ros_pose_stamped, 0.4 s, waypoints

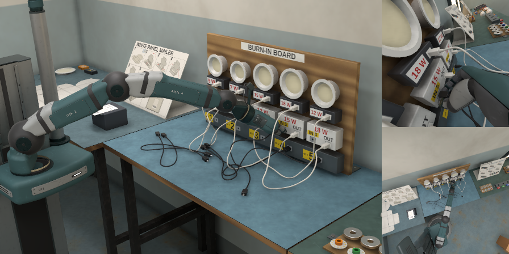R 567 684 114, -8 85 -51, 95 -9 -31, 7, tips 11 33 123, 15 65 127, 7 45 62. Base. Camera 1526 -679 802, -66 65 -38, 71 70 -5
pose: {position: {x: 0.5674, y: 0.6838, z: 0.1136}, orientation: {x: -0.692, y: -0.527, z: -0.260, w: 0.419}}
gripper: {position: 0.0070}
thumb: {thumb_x: 0.0106, thumb_y: 0.0334, thumb_z: 0.1233}
index: {index_x: 0.0149, index_y: 0.0653, index_z: 0.1267}
middle: {middle_x: 0.0069, middle_y: 0.0454, middle_z: 0.0624}
base: {forward: 0.0000, left: 0.0000, turn_left: 0.000}

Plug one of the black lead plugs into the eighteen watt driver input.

pose: {position: {x: 0.5381, y: 0.5503, z: 0.1674}, orientation: {x: -0.713, y: -0.496, z: -0.280, w: 0.408}}
gripper: {position: 0.0143}
thumb: {thumb_x: 0.0149, thumb_y: 0.0264, thumb_z: 0.1246}
index: {index_x: 0.0149, index_y: 0.0684, index_z: 0.1255}
middle: {middle_x: 0.0058, middle_y: 0.0434, middle_z: 0.0731}
base: {forward: 0.0001, left: 0.0000, turn_left: -0.003}
